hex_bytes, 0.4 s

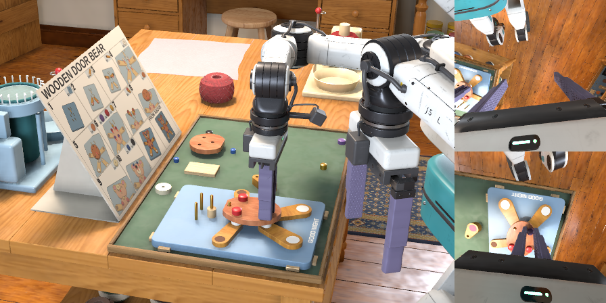R 80 732 1202, 0 100 0, -24 0 -97, 18. L 208 580 887, 0 100 0, 21 0 -98, 128. Camera 1601, 0 45 89, 100 -1 0

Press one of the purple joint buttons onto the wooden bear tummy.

8008037FB800800800BE28007FF800800800800000
